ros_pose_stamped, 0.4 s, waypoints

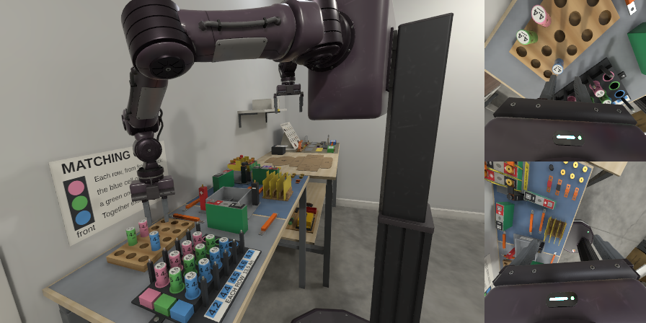R 381 -319 404, 0 0 -100, -82 -57 0, 110. L 465 395 116, 0 0 -100, -55 -84 0, 35. Base. Camera -94 710 407, 59 -78 -22, -80 -59 -5
right_pose: {position: {x: 0.3808, y: -0.3194, z: 0.4040}, orientation: {x: 0.887, y: -0.461, z: -0.001, w: 0.002}}
right_gripper: {position: 0.1100}
left_pose: {position: {x: 0.4649, y: 0.3946, z: 0.1164}, orientation: {x: 0.959, y: -0.285, z: -0.002, w: 0.001}}
left_gripper: {position: 0.0348}
base: {forward: 0.0000, left: 0.0000, turn_left: 0.000}

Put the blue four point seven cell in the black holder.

right_pose: {position: {x: 0.3812, y: -0.3195, z: 0.4038}, orientation: {x: 0.887, y: -0.461, z: -0.002, w: 0.002}}
left_pose: {position: {x: 0.4823, y: 0.4044, z: 0.0985}, orientation: {x: 0.978, y: -0.209, z: -0.001, w: -0.001}}
base: {forward: 0.0000, left: -0.0001, turn_left: 0.000}
